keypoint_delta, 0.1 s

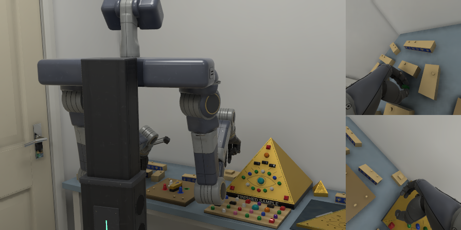R 207 492 1618, 0 100 0, 30 0 95, 40, tips 15 19 125, 23 74 125, 7 74 125, -10 40 66, -21 39 60. L -150 597 1777, 0 100 0, 47 0 -88, 5, tips 15 -36 124, 24 -57 125, 6 -56 125, -9 -41 57, -21 -40 52. Base. Camera 1423, 0 18 98, 100 2 0

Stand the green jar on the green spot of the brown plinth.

R500500500502500504499500496t500500500i500500500m500500500l499500499 L500474500498499504503499495t501489496i499506498m500504498r499499499l500500500
